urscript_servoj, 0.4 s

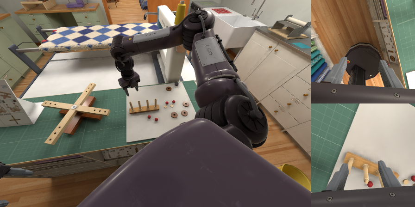R joints 108 43 -118 92 -73 10 142, 534 -253 166, 5 -1 -100, -8 -100 1, 58. L joints 141 61 -129 128 -82 22 1, 379 264 265, 0 0 -100, 50 -86 0, 62. Torso joints 776. Base. Head -44 54. Camera 109 -49 657, 42 -41 -81, -69 -72 0
servoj([1.8934, 0.7550, -2.0636, 1.6031, -1.2670, 0.1793, 2.4753]) # right
rq_move(121) # right
servoj([2.4569, 1.0582, -2.2444, 2.2325, -1.4318, 0.3868, 0.0178]) # left
rq_move(110) # left
set_torso([0.776])
set_base([0.000, 0.000, 0.0000])
set_head([-0.7637, 0.9434])

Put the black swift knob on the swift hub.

servoj([1.9365, 1.0214, -2.1547, 1.6613, -1.2081, 0.0788, 2.3896]) # right
servoj([2.4577, 1.0553, -2.2431, 2.2301, -1.4330, 0.3894, 0.0174]) # left
set_torso([0.775])
set_base([0.000, 0.000, 0.0003])
